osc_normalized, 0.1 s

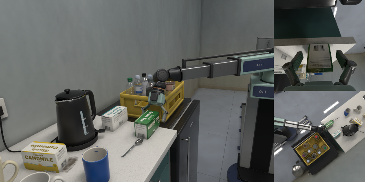R 669 -554 30, 54 1 -84, -1 100 0, 96. Base. Camera 1465 -199 455, -84 -46 -30, -46 89 -6

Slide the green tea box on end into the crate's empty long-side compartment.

[0.000, 0.000, 0.000, 0.000, 0.000, 0.000, -0.27, 0.000, 0.000, 0.000]
